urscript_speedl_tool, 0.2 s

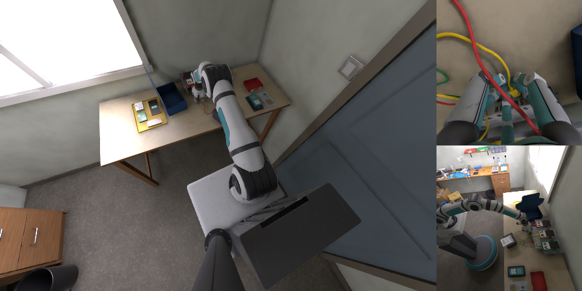R -133 820 830, -5 96 27, -49 -26 83, 18, tips 0 -15 145, 11 -3 143, 14 11 146, -15 9 146, -10 -4 143. Base. Camera 1696, 0 89 46, 100 0 0

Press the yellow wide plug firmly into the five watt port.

speedl(in_tool([0.000, 0.000, 0.000, 0.00, 0.00, 0.00]), a=5)
rq_move(180)
set_thumb([0.000, -0.035, 0.002])
set_index([0.051, -0.018, 0.005])
set_middle([0.028, 0.043, 0.003])
set_ring([-0.028, 0.045, 0.002])
set_little([-0.044, -0.016, 0.001])
set_base([0.000, 0.000, 0.00])
